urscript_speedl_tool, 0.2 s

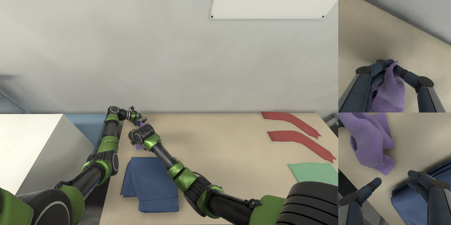R -175 795 374, 1 100 7, 89 2 -45, 56, tips 0 -37 145, 12 36 146, -12 36 147. L -188 834 563, 36 91 21, 91 -39 14, 0, tips 0 4 140, 12 -9 145, -12 -9 145. Base. Head 0 52. Camera 1661, 0 79 62, 100 0 0

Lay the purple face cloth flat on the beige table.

speedl(in_tool([-0.003, -0.012, 0.004, 0.00, 0.01, 0.03]), a=5) # right
rq_move(141) # right
set_thumb([0.000, 0.000, 0.000]) # right
set_index([0.000, 0.000, 0.000]) # right
set_middle([0.000, 0.000, 0.000]) # right
speedl(in_tool([0.001, -0.002, 0.001, 0.00, 0.00, 0.00]), a=5) # left
rq_move(255) # left
set_thumb([0.000, 0.000, 0.000]) # left
set_index([0.000, 0.000, 0.000]) # left
set_middle([0.000, 0.000, 0.000]) # left
set_base([0.000, 0.000, 0.00])
set_head([0.00, 0.00])
